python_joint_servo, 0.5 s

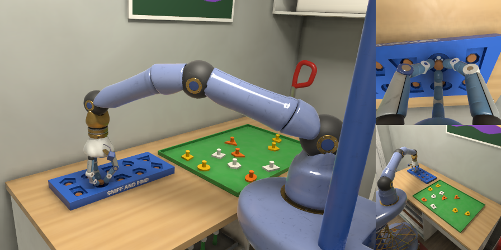R joints -36 64 -12 52 11 65 -28, 600 318 43, 0 -1 -100, 59 81 0, 17, tips 0 -17 147, 16 9 146, -13 7 145. Torso joints 470. Base. Camera -253 763 553, 68 -66 -32, -68 -73 5
arm.servo_j([-0.621, 1.119, -0.204, 0.901, 0.195, 1.135, -0.495])
arm.gripper.move(0.017)
arm.move_thumb(0.000, -0.017, 0.147)
arm.move_index(0.016, 0.009, 0.146)
arm.move_middle(-0.013, 0.007, 0.145)
torso.move(0.470)
base.move(0.000, 0.000, 0.000)

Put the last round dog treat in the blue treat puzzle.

arm.servo_j([-0.620, 1.120, -0.204, 0.902, 0.195, 1.133, -0.496])
arm.move_thumb(0.000, -0.018, 0.147)
arm.move_index(0.016, 0.010, 0.147)
arm.move_middle(-0.012, 0.007, 0.144)
